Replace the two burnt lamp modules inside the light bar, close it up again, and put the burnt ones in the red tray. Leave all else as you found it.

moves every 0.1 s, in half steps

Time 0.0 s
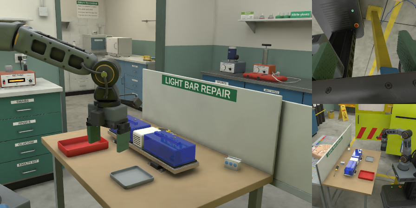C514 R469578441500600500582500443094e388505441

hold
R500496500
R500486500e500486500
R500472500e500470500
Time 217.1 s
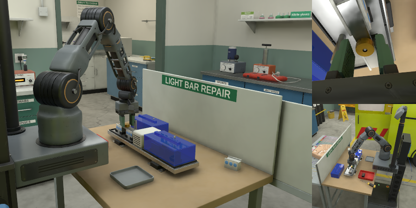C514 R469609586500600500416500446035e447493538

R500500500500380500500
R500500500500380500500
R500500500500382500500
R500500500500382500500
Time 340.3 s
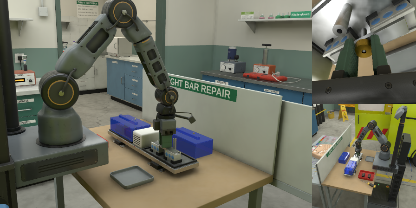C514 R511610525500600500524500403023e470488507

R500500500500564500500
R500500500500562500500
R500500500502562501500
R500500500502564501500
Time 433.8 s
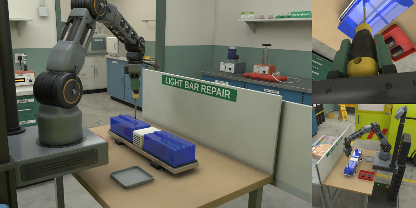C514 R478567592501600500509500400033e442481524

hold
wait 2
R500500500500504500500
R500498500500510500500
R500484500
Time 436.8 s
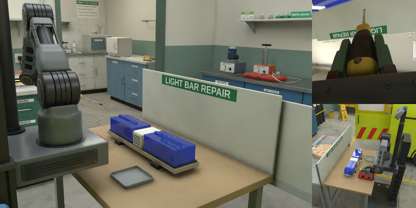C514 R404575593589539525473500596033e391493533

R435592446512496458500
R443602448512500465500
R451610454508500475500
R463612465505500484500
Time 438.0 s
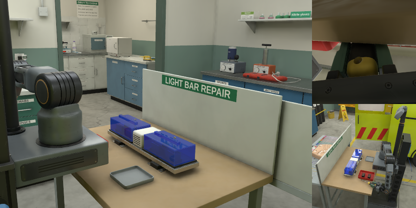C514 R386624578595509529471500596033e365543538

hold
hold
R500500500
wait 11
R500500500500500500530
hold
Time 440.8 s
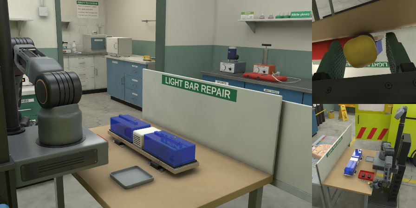C514 R386625577575562523471500596063e372521538

R497510501472500588500
R497512501473500587500
R499510502477502575500
R501508503482500564500
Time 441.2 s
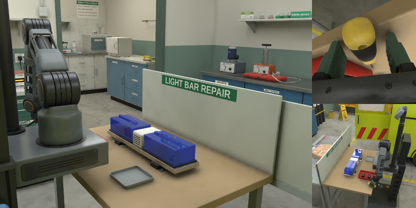C514 R386627577533594509471501596063e388504541

R501506503484500553500
R502504504488500542500
R501504503491500530500
R500502500
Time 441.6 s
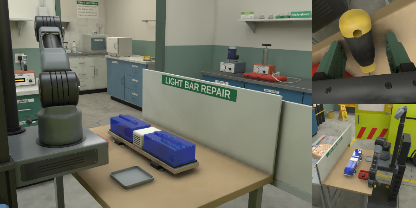C514 R386628578501600500471500596063e399501544

hold
hold
hold
R500500500500500500464
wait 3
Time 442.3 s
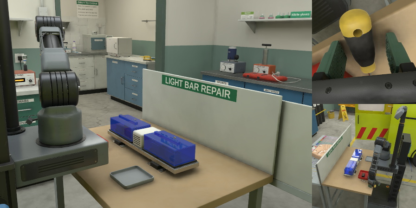C514 R386628578500600500471500596063e399501544

hold
hold
hold
hold
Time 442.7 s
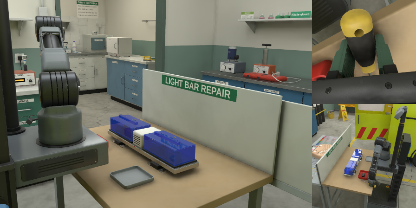C514 R386628578500600500471500596033e399501544

hold
hold
hold
R500500500500500500490
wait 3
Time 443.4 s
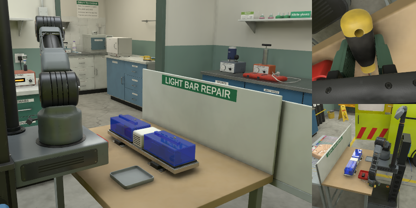C514 R386628578501600500471500596033e399501544

hold
R500488500
R502476501
R507460504
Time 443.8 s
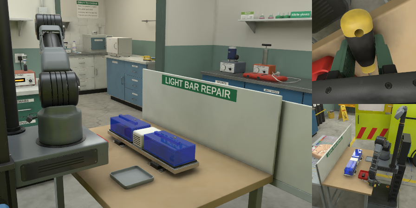C514 R386625578500600500471500596033e400500543

R516448512
R538430530
R561418549500502500500
R580424565500516500500
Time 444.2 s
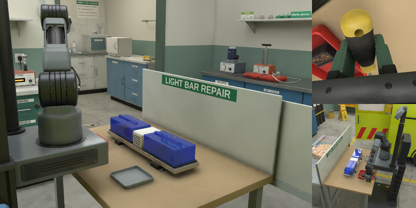C514 R394612584500600500472500596033e407492538

R590438572500538500500
R586456567498568499500
R579466558497592501500
R572476551497604501500
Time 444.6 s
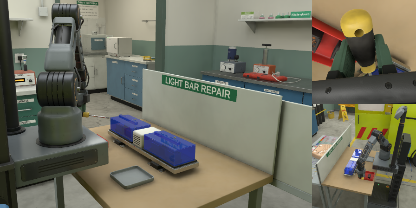C514 R414601599499600498527502596033e418490539

R571480548497608501500
R571484546497608501500
R571486546497608501500
R572488544498606503500
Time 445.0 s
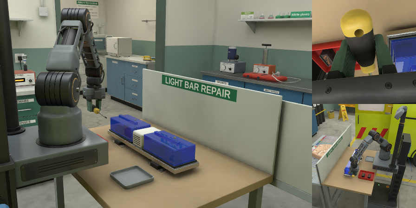C514 R429597609497600498588504548033e425494543

R573488542498606503500
R576490537499608502500
R577492535501608503500
R578496534501608503500
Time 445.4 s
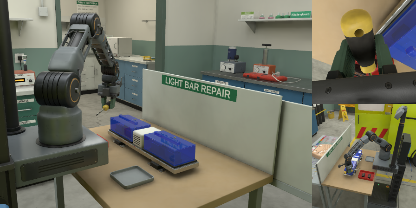C514 R445595617494600502595506470033e434498546

R580498530501608503500
R581500529502608501500
R583502525503608502500
R585506519503608502500
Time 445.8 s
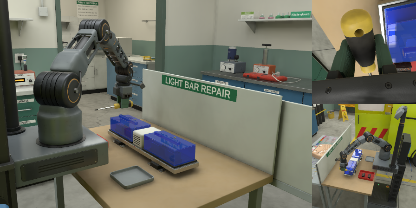C514 R463596622496600507545508411033e442503548

R585508515503608502500
R586512508503606499500
R587514504503606499500
R588522498503606499500
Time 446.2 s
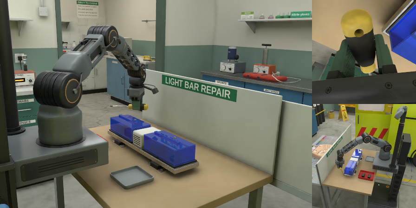C514 R481599624503599510469510406033e449509550

R592530491503600499500
R601546485501574498500
R605564478501544498500
R592584477501520498500
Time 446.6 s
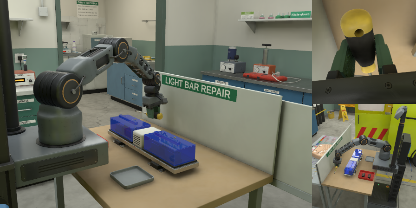C514 R503610620508599508429512431033e459520551

R571592480
R541580487
R518558494
R506540499
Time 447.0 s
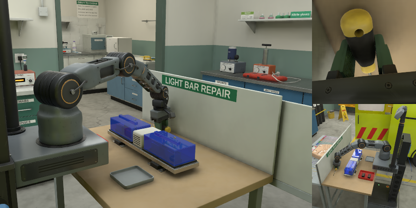C514 R510624618509599508428512431033e465534551

R500530500
R498516499
hold
hold
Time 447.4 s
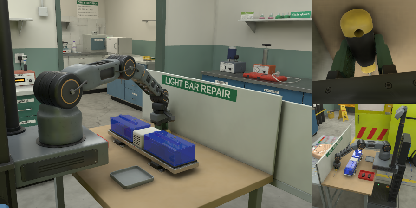C514 R510628618509599508428512431033e465537552

R500502500499500502516
hold
hold
hold
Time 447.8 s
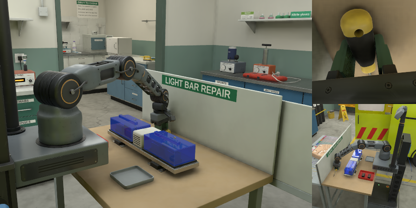C514 R510628618509599508428511431033e465537552

hold
hold
hold
hold
hold
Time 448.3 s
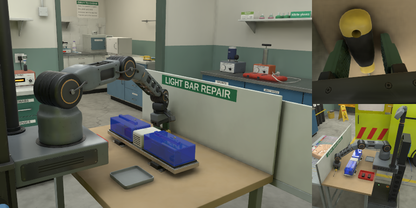C514 R510629618508599508428511431049e466538552

R500470500
R500444500
R498440499
R496454495
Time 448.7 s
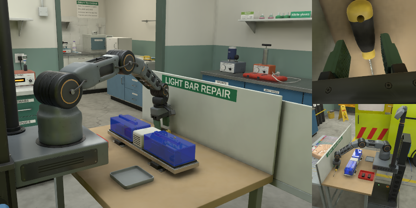C514 R510621618509599508428512431049e465531551

R493442489
R486418477
R472404457
R459404440
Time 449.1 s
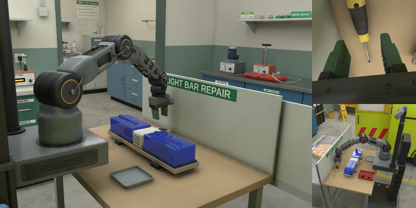C514 R507604613509599508428512431049e462514546

R453418431
R453434431500500500500
R462454446
R476470466
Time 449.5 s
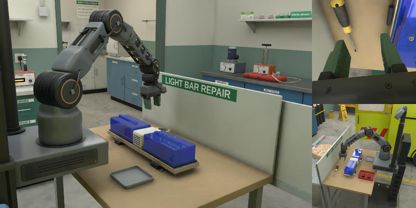C514 R498590600509599509429513431049e454494535

R489486484
hold
hold
hold
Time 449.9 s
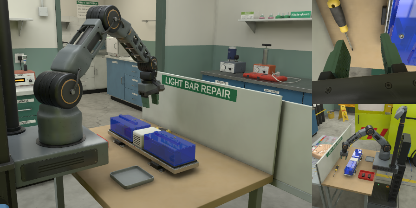C514 R496587597509599508429512431049e453492533

hold
hold
hold
hold
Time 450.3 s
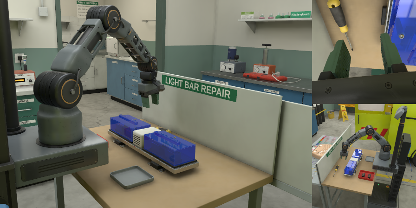C514 R496588597509599508428512431049e453492533

hold
hold
hold
hold
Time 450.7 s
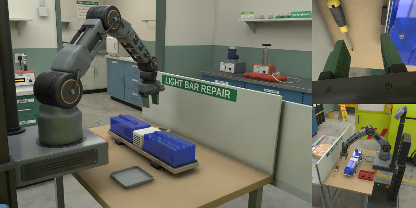C514 R496588597509599508428512431049e453492533

done
